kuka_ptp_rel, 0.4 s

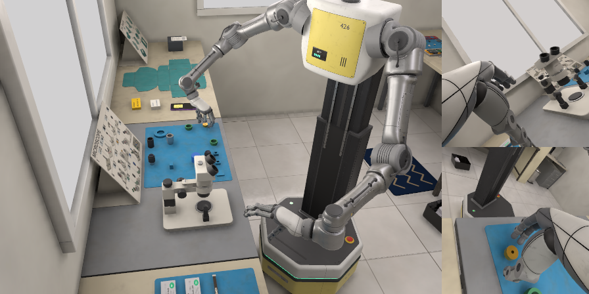R joints -11 61 -18 72 104 -74 -127, 233 -599 779, 0 0 -100, -14 99 0, 54, tips 13 16 134, 26 88 136, 7 84 136, -11 43 71. L joints 25 23 -8 63 112 -63 -92, 672 156 928, 30 -68 -67, -27 61 -74, 104, tips 9 10 133, 25 -112 135, 6 -113 135, -11 -113 131. Torso joints 917. Base. Camera 1396 696 1891, -57 -57 -59, -71 70 1

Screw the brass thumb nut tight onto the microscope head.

R: PTP_REL {A1 1.10, A2 -0.85, A3 -0.75, A4 -1.70, A5 -0.73, A6 -0.56, A7 -0.69}
R: GRIP(40.8)
R: SET_thumb({thumb_x 0.5, thumb_y 3.2, thumb_z -0.3})
R: SET_index({index_x 0.0, index_y -6.6, index_z 0.0})
R: SET_middle({middle_x 0.0, middle_y -6.2, middle_z 0.0})
